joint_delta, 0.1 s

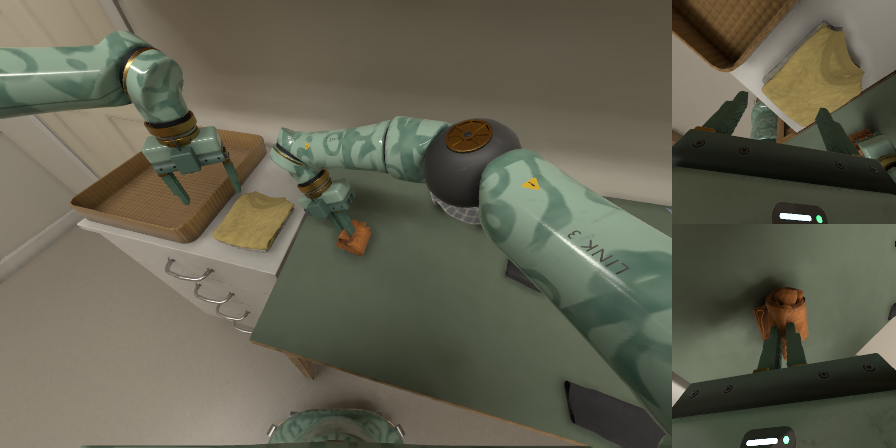R joints 107 -13 -119 51 -117 129 36, 519 -25 843, -22 -49 -84, -32 -78 54, 8. L joints 126 46 -114 96 -104 98 -144, 542 258 940, -1 -1 -100, 35 -94 1, 90. Torso joints 224. Base. Head 0 50. Camera 194 0 1253, 64 0 -77, 0 -100 0

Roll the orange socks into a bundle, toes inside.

R483463474434500515463501 B500500500
